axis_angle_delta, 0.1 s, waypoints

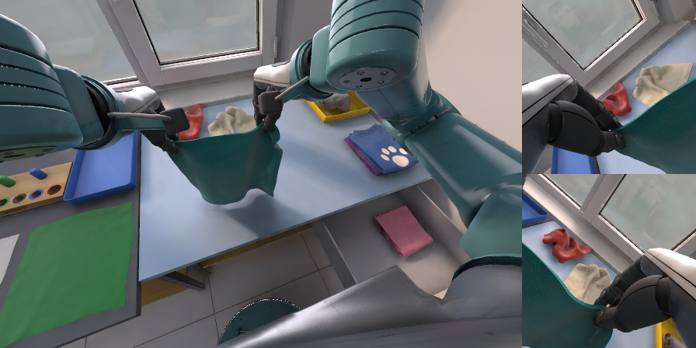R 472 -129 967, 14 11 -98, 99 7 14, 0, tips 14 37 126, 21 52 126, 3 50 126. L 473 41 968, 13 -12 -98, -99 7 -14, 0, tips 16 -39 125, 22 -53 126, 4 -51 126. Base. Head -20 54. Camera 203 -25 1204, 55 -20 -81, -34 -94 0

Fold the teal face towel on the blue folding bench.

right position: 0.1 -0.1 0.1; rotation: 0.20 -0.81 -0.56 0.1; thumb: 0.3 1.9 -0.7; index: -0.1 -1.2 -0.5; middle: 0.2 -0.6 -0.4
left position: 0.0 -0.1 -0.1; rotation: -0.70 0.70 0.11 0.4; gripper: 0.1; thumb: 0.1 -1.8 -0.6; index: -0.2 1.3 -0.5; middle: 0.1 0.5 -0.3
base: 0.0 0.0 0.0
head: 0.5 -0.3
